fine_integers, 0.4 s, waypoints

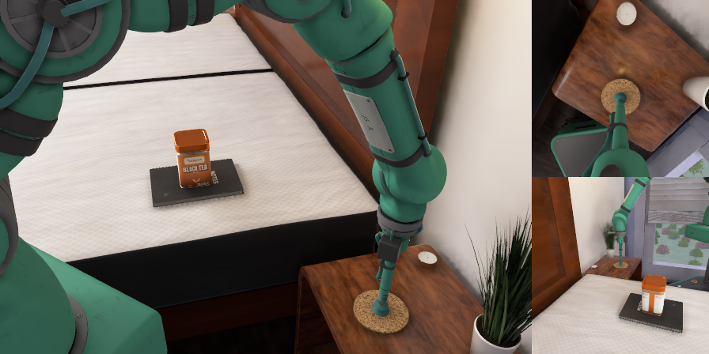R 542 -278 1, 0 0 -100, 0 -100 0, 0. Camera -56 -382 674, 72 42 -55, 51 -86 0
54212,-27771,60,31409,-13,3,0

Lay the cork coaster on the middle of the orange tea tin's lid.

54911,-24596,10064,31425,-5,6,0
